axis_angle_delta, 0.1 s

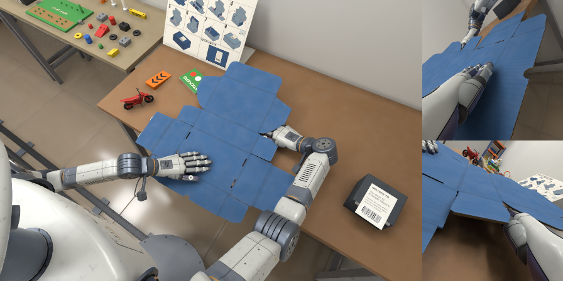R 670 -156 751, 7 38 -92, 19 90 38, 28, tips 56 104 75, 27 141 101, 4 153 102, -17 145 97, -40 121 87. L 390 49 734, 24 -21 -95, -68 67 -32, 33, tips 55 -104 75, 26 -146 94, 5 -158 96, -18 -149 92, -40 -124 84. Base. Camera 177 -250 1588, 40 31 -86, 55 -83 -5

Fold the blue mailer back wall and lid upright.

right position: 0.3 0.8 0.5; rotation: 0.37 -0.18 0.91 1.9; gripper: 2.9; thumb: 0.0 0.0 -0.1; index: 0.1 0.3 -0.5; middle: 0.0 0.0 0.0; ring: -0.1 0.0 0.0; little: 0.0 0.2 -0.2
left position: 0.3 0.3 -1.5; rotation: 0.56 0.78 -0.27 5.8; gripper: 1.8; thumb: 0.0 0.0 0.0; index: 0.2 0.3 0.2; middle: -0.1 0.7 0.6; ring: 0.1 0.9 1.0; little: 0.1 0.2 0.2
base: 0.0 0.0 0.0
